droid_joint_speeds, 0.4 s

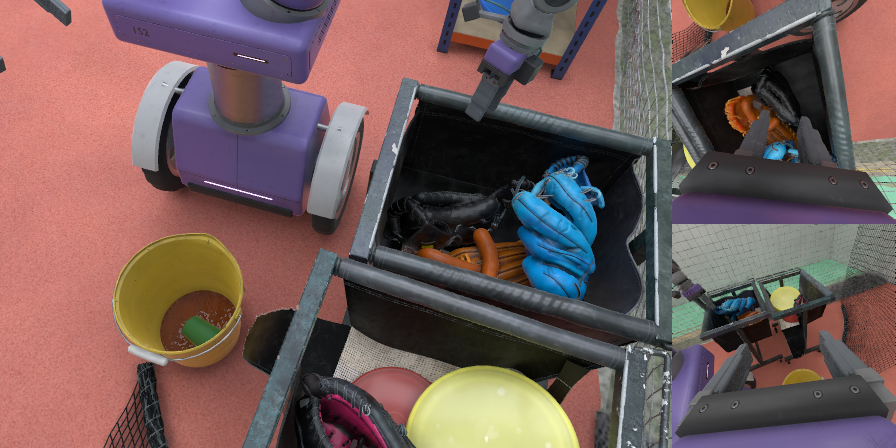R joints 1 8 -12 128 62 56 47, 396 -86 886, 27 86 -42, 96 -29 3, 94. L joints 71 11 -10 122 22 35 -39, 135 501 681, 22 -13 -97, -85 46 -26, 40. Torso joints 9. Camera 796 402 1361, -47 -10 -88, -27 96 4

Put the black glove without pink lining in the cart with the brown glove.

[0.00, 0.00, 0.00, 0.00, 0.00, 0.00, 0.00, 0.00, 0.03, -0.05, -0.03, -0.04, -0.03, 0.09, -0.02, 0.57, 0.000]
